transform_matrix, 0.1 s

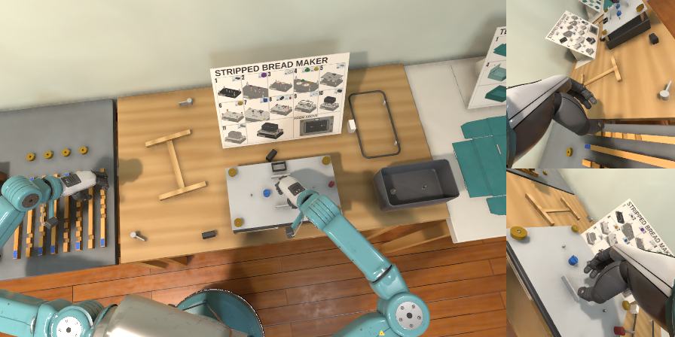R 548 -151 140, 1 0 -100, 73 69 1, 30, tips 15 24 124, 24 69 126, 6 69 125. L 419 402 143, 0 0 -100, -83 56 0, 35, tips 15 -22 124, 24 -72 125, 6 -72 125. Base. Camera 268 -124 1195, 31 8 -95, 26 -97 0
right matrix: -0.688 0.726 0.009 0.548 0.726 0.688 0.001 -0.151 -0.006 0.007 -1.000 0.140; gripper: 0.030; thumb: 0.015 0.024 0.124; index: 0.024 0.069 0.126; middle: 0.006 0.069 0.125
left matrix: -0.563 -0.826 0.001 0.419 -0.826 0.563 -0.003 0.402 0.002 -0.002 -1.000 0.143; gripper: 0.035; thumb: 0.015 -0.022 0.124; index: 0.024 -0.072 0.125; middle: 0.006 -0.072 0.125
base: 0.000 0.000 0.000

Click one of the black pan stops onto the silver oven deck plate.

right matrix: -0.650 0.760 0.004 0.516 0.760 0.650 0.007 -0.106 0.003 0.008 -1.000 0.139; thumb: 0.015 0.025 0.125; middle: 0.006 0.070 0.125
left thumb: 0.016 -0.021 0.124; middle: 0.007 -0.072 0.125
